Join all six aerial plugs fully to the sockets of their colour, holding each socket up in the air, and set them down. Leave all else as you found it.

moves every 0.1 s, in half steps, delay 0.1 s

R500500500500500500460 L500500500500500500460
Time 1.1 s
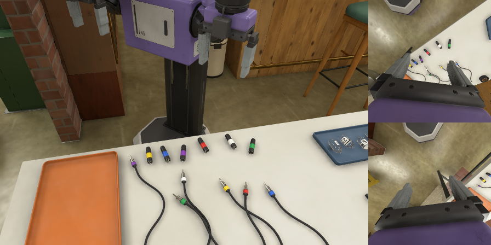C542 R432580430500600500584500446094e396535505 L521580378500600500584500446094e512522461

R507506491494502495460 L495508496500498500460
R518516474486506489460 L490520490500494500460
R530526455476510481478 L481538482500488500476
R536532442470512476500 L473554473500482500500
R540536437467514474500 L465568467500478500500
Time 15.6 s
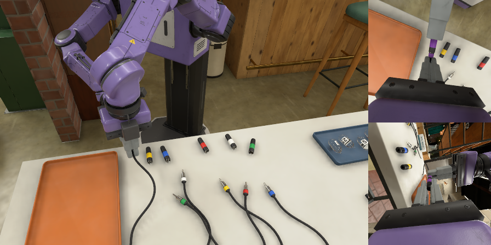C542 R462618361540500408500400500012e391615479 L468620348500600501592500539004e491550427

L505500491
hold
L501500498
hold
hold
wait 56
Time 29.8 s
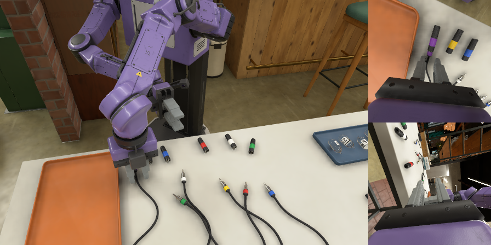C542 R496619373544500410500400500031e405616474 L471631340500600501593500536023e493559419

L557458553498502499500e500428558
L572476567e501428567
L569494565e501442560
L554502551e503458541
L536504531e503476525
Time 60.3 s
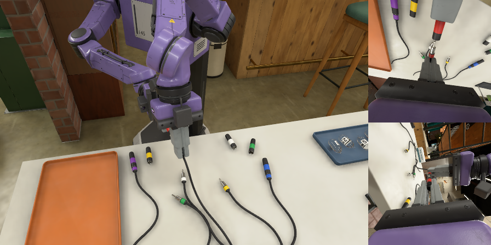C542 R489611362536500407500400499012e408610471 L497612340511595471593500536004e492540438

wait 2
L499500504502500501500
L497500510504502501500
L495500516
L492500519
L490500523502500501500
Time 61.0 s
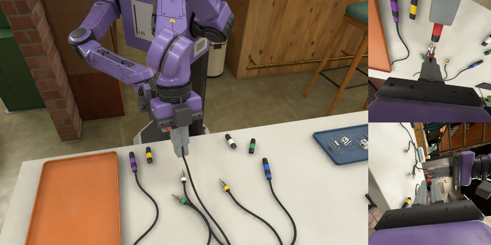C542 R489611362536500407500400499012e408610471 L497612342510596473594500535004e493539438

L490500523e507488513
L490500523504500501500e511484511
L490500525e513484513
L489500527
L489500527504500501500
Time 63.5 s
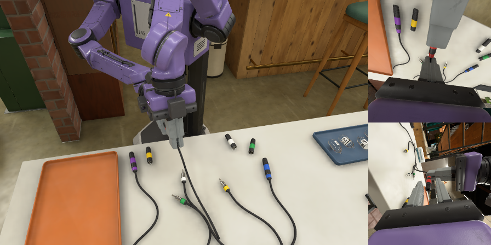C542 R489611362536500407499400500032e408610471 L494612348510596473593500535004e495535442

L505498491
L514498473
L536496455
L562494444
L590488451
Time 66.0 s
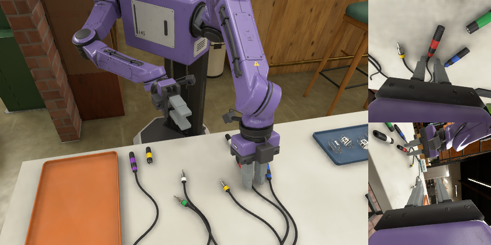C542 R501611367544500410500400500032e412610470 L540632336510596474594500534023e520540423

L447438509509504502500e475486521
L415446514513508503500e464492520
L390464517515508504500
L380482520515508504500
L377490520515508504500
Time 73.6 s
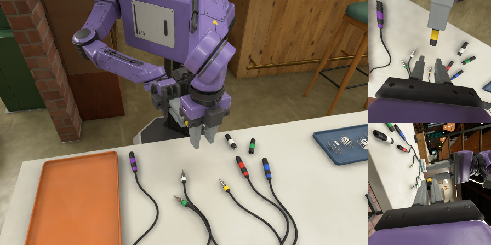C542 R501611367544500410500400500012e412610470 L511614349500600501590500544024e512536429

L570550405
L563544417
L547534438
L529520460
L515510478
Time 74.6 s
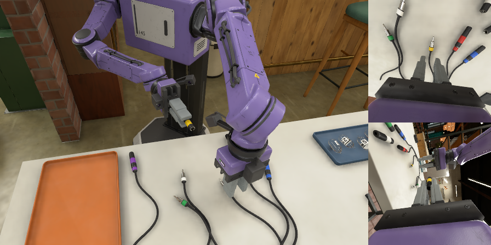C542 R501611367544500410500400500012e412610470 L526625326500600500590500544023e523557409

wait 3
L499516502499498502500
L499532502
L499542502
L500542500
L500532500
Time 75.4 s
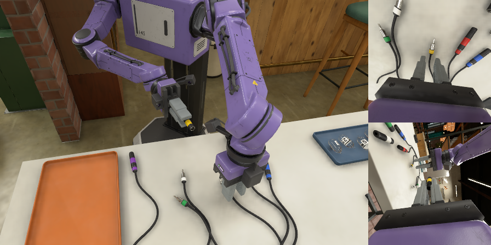C542 R501611367544500410500400500012e412610470 L526630327500600500589501545023e523557409

L500522500
hold
hold
hold
L500500500500500500477
hold
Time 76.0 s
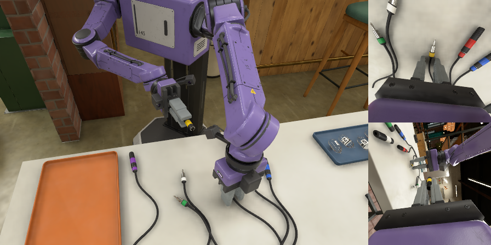C542 R501611367544500410500400500012e412610470 L526634326500600500589501545023e522559408

hold
hold
L499496502
L498480506e491488508
L494456511
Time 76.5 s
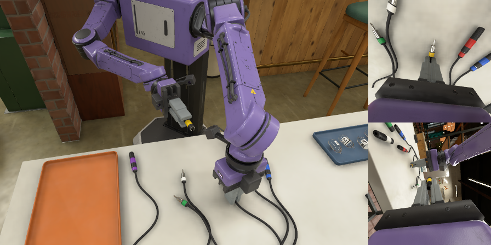C542 R501611367544500410500400500012e412610470 L526634326500600500589501545004e522559408

L489428520
L482410529
L468410544
L451424558
L440450570
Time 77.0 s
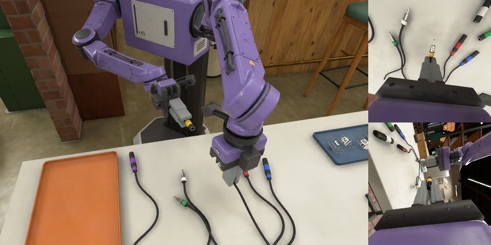C542 R501611367544500410500400500012e412610470 L523619331499600499589501545004e520549414

L437472573
L450488563
L467496545
L482500526
L489500514
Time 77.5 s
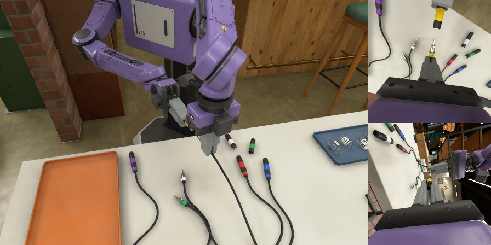C542 R500611367544499410500400500012e412610470 L512612345500600499589501545004e513538427

hold
hold
hold
hold
hold
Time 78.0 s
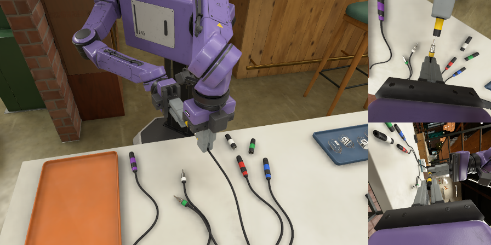C542 R501611367544500410500400500012e412610470 L511612346500600500589501545004e513537428

hold
hold
L499500507498502499500
L499500512
L494500518
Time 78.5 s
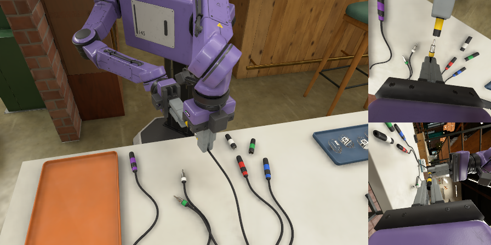C542 R501611367544500410500400500012e412610470 L511613347500600500590501545004e513537428

L491500521
L490500523
L490500523502500501500
L490498523503500502500
L489500524
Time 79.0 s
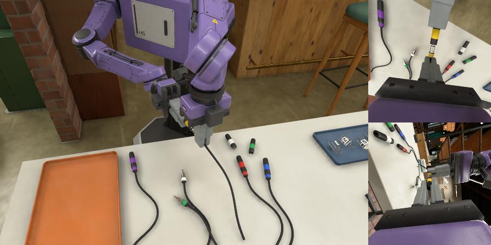C542 R501611367544500410500400500012e412610470 L509613351500600499590501544004e511534432

L487500526504502501500
L487500526504502501500
L487500523
L489502520
hold
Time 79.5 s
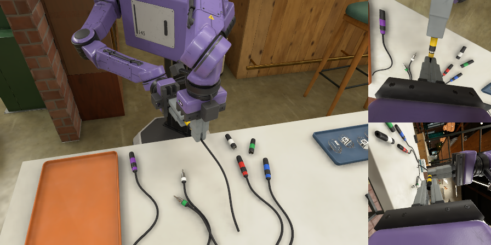C542 R500611368544499410500400500012e411610470 L507612355499600500590501544004e511532435

L495502509
L500500500500500500500
L503500492
L507500488
L507502488500500500500
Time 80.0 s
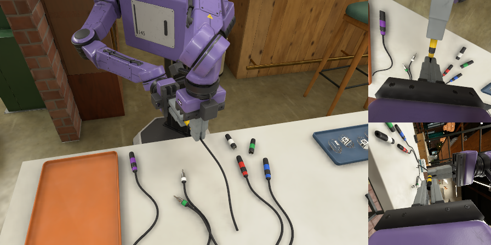C542 R500611367544499410500400500012e411610470 L507612355500600499590501544004e510532435

L504502495
L499500502
hold
hold
hold
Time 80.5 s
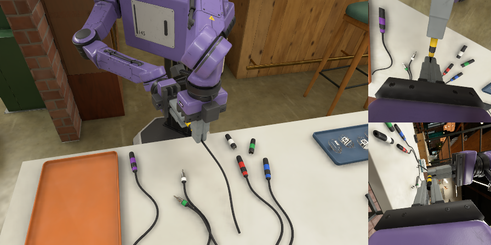C542 R501611367544500410500400500012e412610470 L507613354500600499590501544004e511533434

hold
hold
L500500503
hold
hold
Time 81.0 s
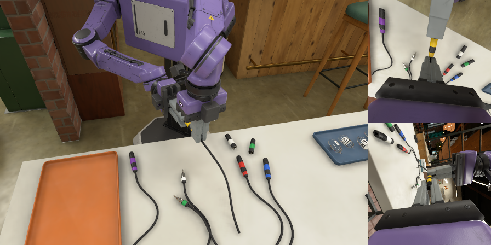C542 R501611367544500410500400500012e412610470 L507613354500600499590501544004e511533434

R500500500500500500519
hold
hold
hold
hold
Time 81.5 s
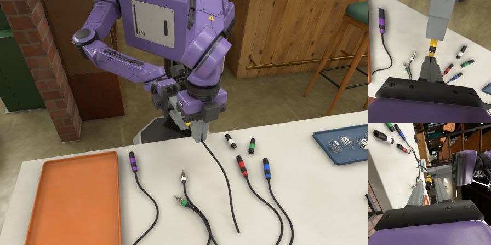C542 R501611367544500410500400500031e412610470 L508613354500600499590501544004e511533434

hold
L503498492
L511498476
L529500460500502500500
L557504451500506500500e523526457
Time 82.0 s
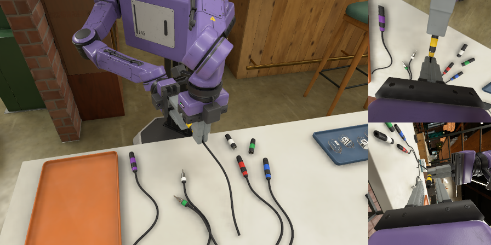C542 R500611367544500410500400500031e412610470 L509612352500600499590501544004e511533433

L576520456500508500500e531526458
L580548474500510500500e531522464
L563576491500510500500
L538590500500510497500
L514586501500508497500
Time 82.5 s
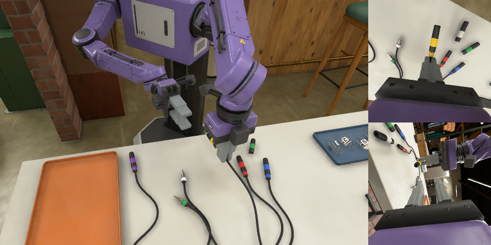C542 R501611367544500410500400500031e412610470 L523622345499600500593501538004e517539425

L502566501
L499542502
L499520502
L502506501499500502519
hold
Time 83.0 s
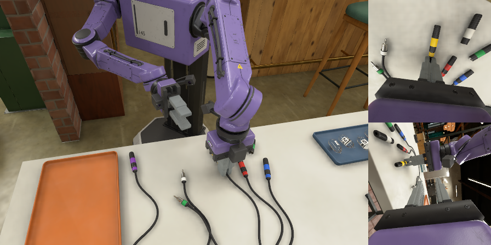C542 R501611367544500410500400500031e412610470 L524633345501600500594500535007e517542421

L500500500
hold
L499492502
L500470503
L505452517500502500507
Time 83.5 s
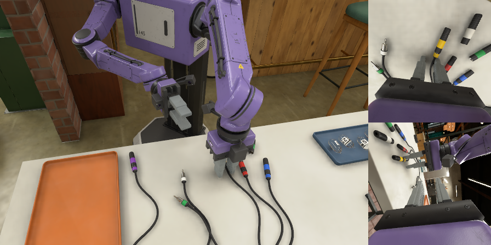C542 R501611367544500410500400500031e412610470 L524633345500600500594500535023e518542421

L518446545500504500500
L529456576501506498500
L535474594500508500500
L536492593500508500500
L529502574
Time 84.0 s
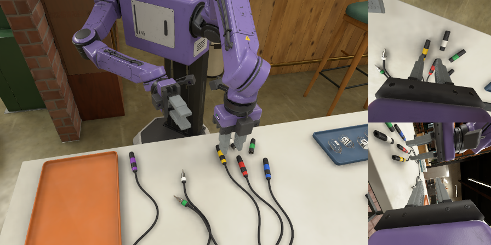C542 R501611367544500410500400500031e412610470 L529624358500600499595500531030e519533431

L520504549503504500500
L510504529
L504502514
hold
hold
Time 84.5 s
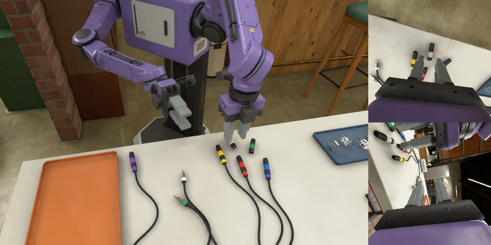C542 R501611367544500410500400500031e412610470 L532625367500600500596500529030e521528439

hold
L500500500
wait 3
L500516500
L501532498500498500500
L501542498
L501542498
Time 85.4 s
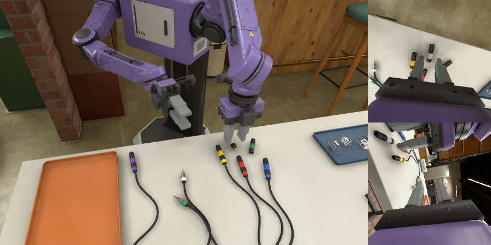C542 R501611367544500410500400500031e412610470 L533628366500600500595500530030e521529437

L500532500
L499520502
L499510502
hold
hold
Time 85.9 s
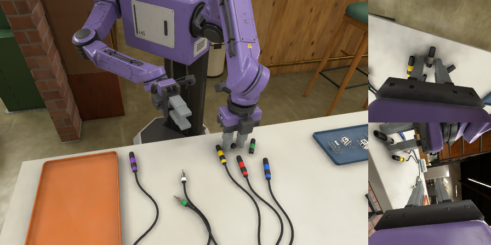C542 R501611367544500410500400500031e412610470 L533633366500600500595500530030e521531434

hold
L500498500500500500470
hold
hold
L500500500
L500488500
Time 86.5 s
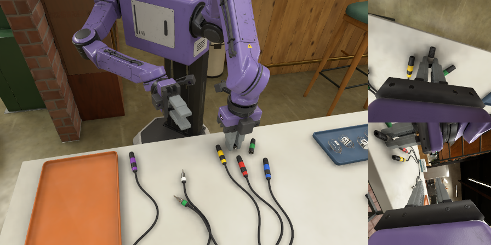C542 R501611367544500410500400500031e412610470 L533633366500600500595500530013e521531434

L502464497500498500500
L493434492498494499500
L476412486500490500500
R499504502 L446416481500488500500
R502512501 L412444476500486500500
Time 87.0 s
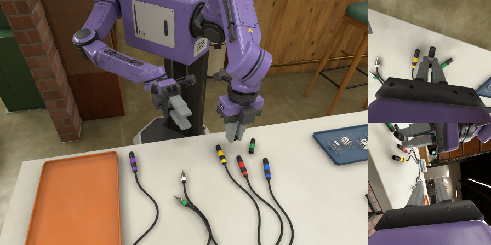C542 R501611367544500410500400500031e412610470 L530622365500600499594500534013e520528438

R503520500 L389474476500486500500
R504520501 L378492480500486500500
R502514501 L394498492500488500500
R502508501 L424500509
L456500516500496503500e473502515
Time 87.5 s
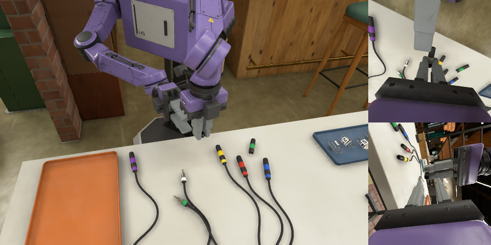C542 R501615367544500410500400500031e413612471 L508617361501600500590499543013e510530439

L479500514e486500512
L491500508e492500507
Le499498502
R500500500
hold
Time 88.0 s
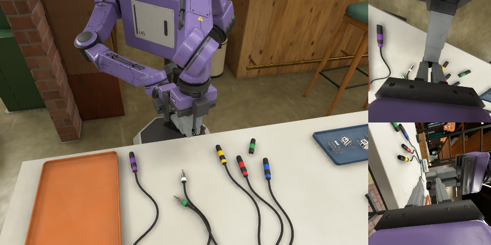C542 R501615367544500410500400500031e413613471 L503617363500600500590500544013e506531441

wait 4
L499498502
R500500500500500500468 L499496502
hold
L500498500
hold
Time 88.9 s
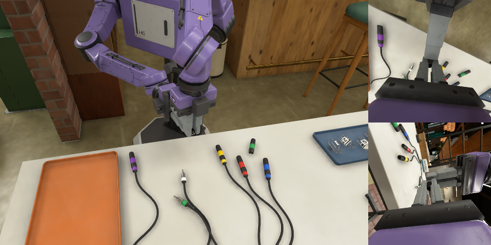C542 R501615367544500410500400500012e413613471 L503617363500600500590500544013e506530441

hold
hold
L500498500500500500515
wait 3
L502500497
L514496473
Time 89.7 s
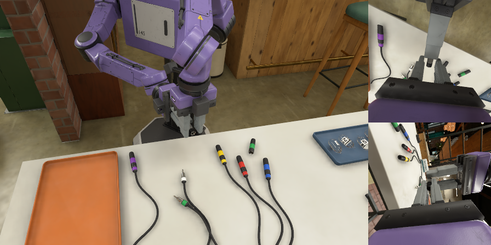C542 R501615367544500410500400500012e413613471 L503616363500600500590500544028e506530441

L525494446
R500500500 L524500427500510500500
L514510422500520500495
L492522420500530500500
L475530419498536499500
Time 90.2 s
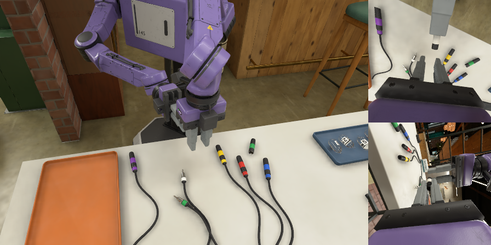C542 R501615367544500410500400500012e413613471 L507617350500600500593500537023e510535431

L465536419498538499500
L464536423498536499500
L470528438500528500500
L478520457499520502500
L486510476499512502500
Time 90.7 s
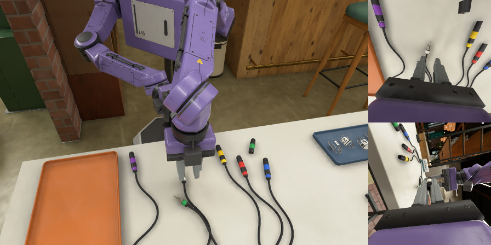C542 R501615367544500410500400500012e413613471 L501624334501600501599499513023e511550416

L492504488
hold
hold
hold
L500500500
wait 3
L500516500500502500496
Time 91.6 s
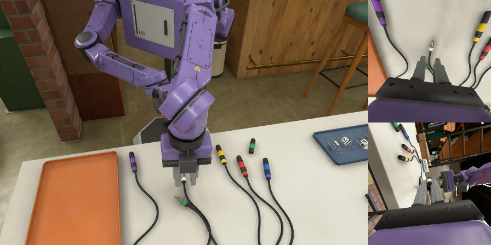C542 R501615367544500410500400500012e413613471 L499625332500600500600500509023e511554413

L500532500
L499544502
L500542500
L499532502
L500520500497500500500
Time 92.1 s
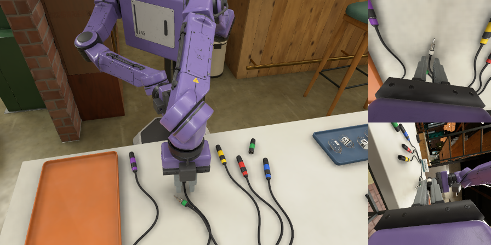C542 R501615367544500410500400500012e413613471 L499632332500600501600500509019e510556412

L500510500
hold
L499500502500500500500
hold
L500498500500500500481
hold
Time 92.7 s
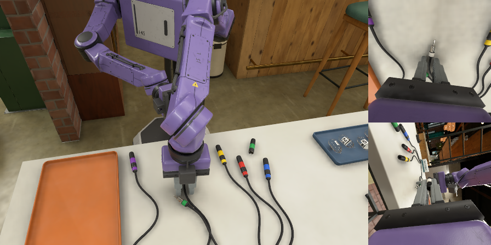C542 R501615367544500410500400500012e413613471 L499634332500600500600500509019e510556412

L500500500
hold
L499496502
L499474504
L500448510500498500500
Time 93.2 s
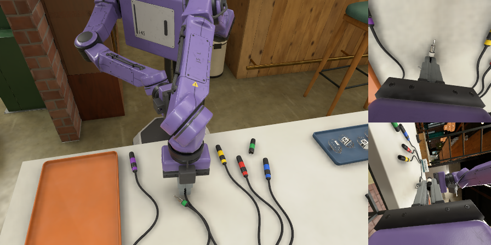C542 R501615367544500410500400500012e413613471 L499633332500600500600500509004e510556412

L506430518500490500500
L516424525500478500500
L534436534500468500500
L553452542502460501500
L561472548503458500500e506450543
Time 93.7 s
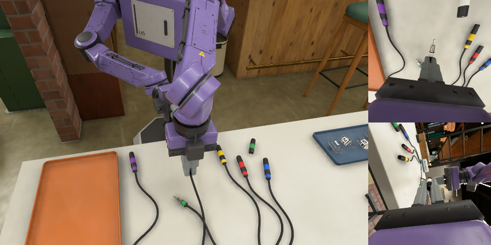C542 R501615367544500410500400500012e413613471 L503619336500600499597500522004e511547418

L556484549501462498500e502458542
L535492543501472498500e497468536
L515496532500484500500
L503498522
L500500513500496500500
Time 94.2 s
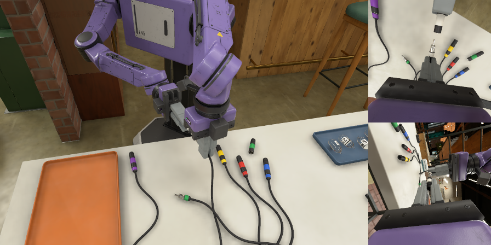C542 R501615367544500410500400500012e413613471 L511616346500600499590500543004e512538426

hold
hold
hold
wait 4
L498502506500502500500
L494502511
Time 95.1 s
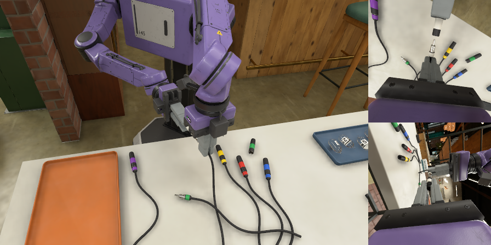C542 R501615367544500410500400500012e413613471 L511616347500600499590500544004e512537427

L492500517
L491500521
L490500523
L487498523
L487498523503502500500
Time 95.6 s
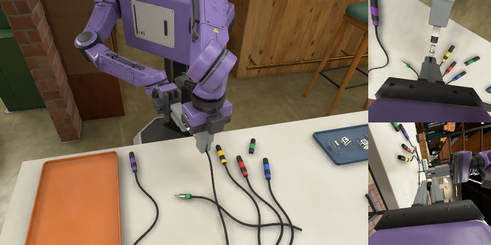C542 R501615367544500410500400500012e413613471 L510617350500600499590500544004e511536430

L487500526504502501500
L487500526
L487500526504500501500
L487500523
L489500520
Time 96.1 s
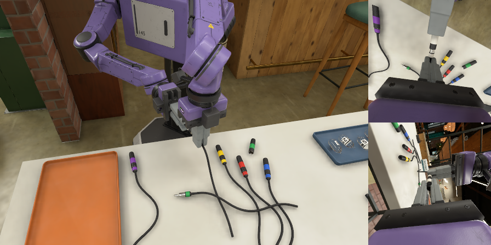C542 R501615368544500410500400500012e412613471 L508617354500600499590500543004e510534433

hold
L495502509502500501500
L500502500
L503502492500500500500
L506500487
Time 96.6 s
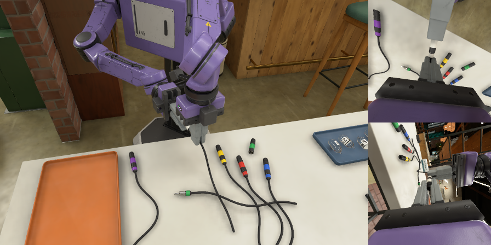C542 R501615368544500410500400500012e412613471 L507617355500600500590500544004e509533434

L507500488
L504500495
L499500502
hold
L498500503
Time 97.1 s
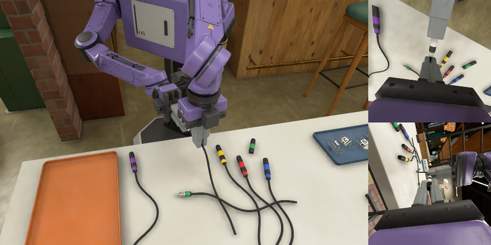C542 R501615367544500410500400500012e413613471 L508617354500600500590500544004e510534433

hold
hold
R500498500500500500519
hold
hold
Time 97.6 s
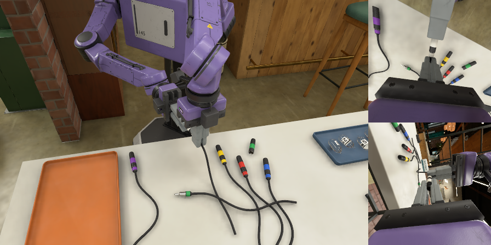C542 R501615367544500410500400500023e413613471 L508617354500600500590500543004e510534433

hold
hold
hold
R498500503 L501498498
R483498509 L510500485
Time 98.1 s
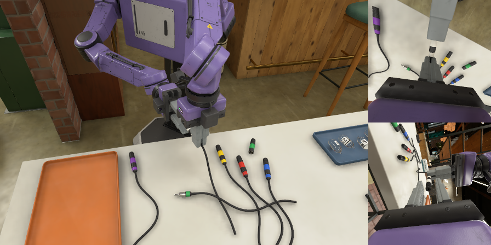C542 R501615367544500410500400500031e413612471 L508617354500600500590500543004e510534433

R462496513500502500500 L518508471
R437492493500506500500 L527532463500504500500
R424488468500508500500 L530554465498506499500
R431488458e479494504 L526570477498506499500
R450490466500504500500e492500501 L516572487498506499500
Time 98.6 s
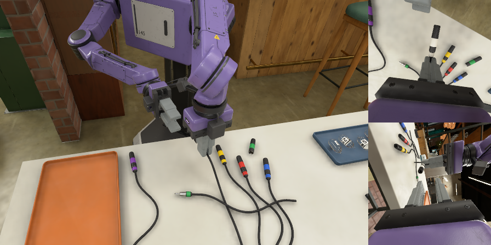C542 R492614366542500409500400500031e406611472 L512621349501600500591499542004e512538427

R469496481500504500500e497502500 L507560498
R485496490 L502542501
L502522501
L500508500499500502519
hold
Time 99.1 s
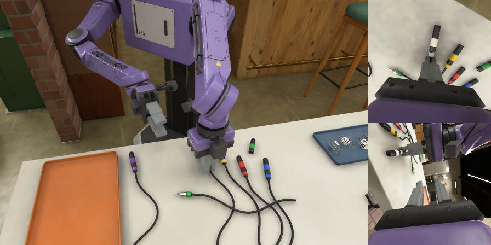C542 R485613361540500408500400500031e405611472 L514633347501600499592499539004e512542423

hold
hold
L500496500
L500482500500504500500
L503466502500508500507
